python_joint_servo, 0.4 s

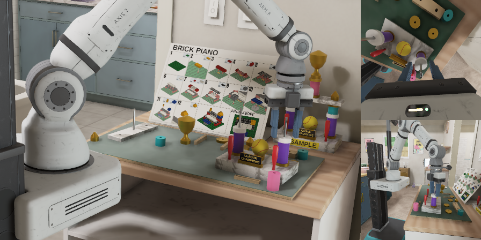R joints 35 36 95 0 49 104, 530 -324 122, 1 0 -100, 66 -75 0, 45. Torso joints 485. Base. Camera -814 -917 568, 79 54 -28, 57 -82 5
arm.servo_j([0.606, 0.624, 1.655, 0.006, 0.856, 1.810])
arm.gripper.move(0.045)
torso.move(0.485)
base.move(0.000, 0.000, 0.000)

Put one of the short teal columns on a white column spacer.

arm.servo_j([0.605, 0.550, 1.604, 0.005, 0.982, 1.811])
